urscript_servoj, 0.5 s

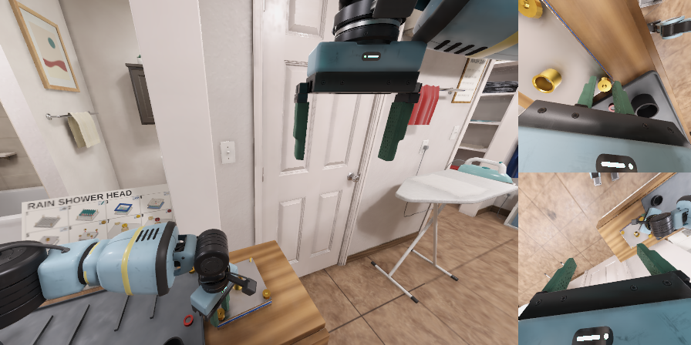R joints 154 21 -87 77 -52 115 -115, 419 -106 487, 0 0 -100, 0 100 0, 110. L joints 105 31 -95 105 82 -83 137, 458 113 47, 1 0 -100, -89 47 0, 30. Torso joints 452. Base. Camera 179 3 546, 93 3 -36, 3 -100 0
servoj([2.6882, 0.3656, -1.5245, 1.3355, -0.9141, 1.9997, -2.0062]) # right
rq_move(0) # right
servoj([1.8333, 0.5420, -1.6651, 1.8298, 1.4392, -1.4524, 2.3868]) # left
rq_move(185) # left
set_torso([0.452])
set_base([0.000, 0.000, 0.0000])

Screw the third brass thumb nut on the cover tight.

servoj([1.8333, 0.5419, -1.6653, 1.8295, 1.4396, -1.4523, 2.3835]) # left
rq_move(254) # left
